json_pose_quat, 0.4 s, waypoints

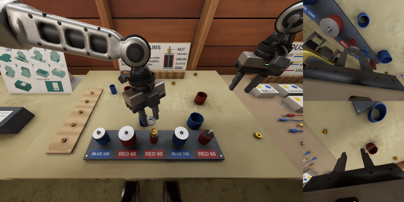R 418 -337 1012, 0 0 -100, 27 96 0, 43. L 307 3 971, -21 -15 -97, 61 -79 -1, 34. Base. Head 0 47. Camera 120 0 1259, 68 0 -73, 0 -100 0
{"right": {"position": [0.418, -0.337, 1.012], "rotation": [0.002, -0.138, -0.990, -0.002], "gripper": 0.043}, "left": {"position": [0.307, 0.003, 0.971], "rotation": [0.037, 0.938, 0.321, -0.126], "gripper": 0.034}, "base": [0.000, 0.000, 0.000], "head": [0.000, 0.820]}

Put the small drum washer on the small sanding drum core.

{"right": {"position": [0.421, -0.340, 1.014], "rotation": [0.000, -0.139, -0.990, -0.001]}, "left": {"position": [0.288, -0.149, 0.971], "rotation": [0.046, 0.922, 0.364, -0.123], "gripper": 0.031}}
